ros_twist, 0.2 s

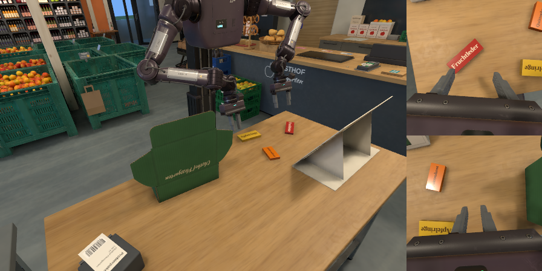R 385 -151 917, 37 -4 -93, -11 -99 0, 24. L 363 221 918, 36 -9 -93, -25 -97 0, 74. Base. Camera 1021 -777 1427, -70 48 -53, 59 81 -5

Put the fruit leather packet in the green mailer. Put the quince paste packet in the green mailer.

right_twist: {linear: {x: 0.115, y: 0.191, z: -0.054}, angular: {x: -0.02, y: -0.03, z: -0.42}}
right_gripper: {position: 0.064}
left_twist: {linear: {x: 0.038, y: 0.081, z: -0.052}, angular: {x: 0.01, y: 0.00, z: -1.00}}
left_gripper: {position: 0.074}
cmd_vel: {linear: {x: 0.000, y: 0.000}, angular: {z: 0.00}}
